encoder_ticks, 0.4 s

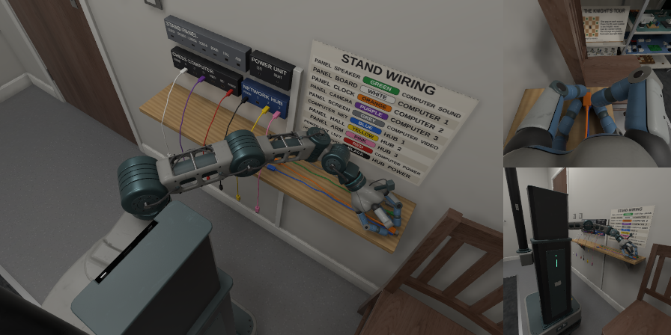R joints 79 47 78 34 47 21 154, -469 -549 808, -83 3 -56, 42 70 -58, 23, tips 0 -14 157, 21 0 125, 0 28 159, -28 0 159. Torso joints 490. Base. Camera -399 66 1693, 35 -50 -80, -82 -58 0
2943,2579,2939,2431,2588,2282,3803,23,0,-14,157,21,0,125,0,28,159,-28,0,159,490,0,0,2048

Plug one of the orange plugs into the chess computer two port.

2941,2581,2935,2434,2583,2293,3804,21,0,-14,157,21,0,125,0,26,158,-27,0,158,491,0,0,2048
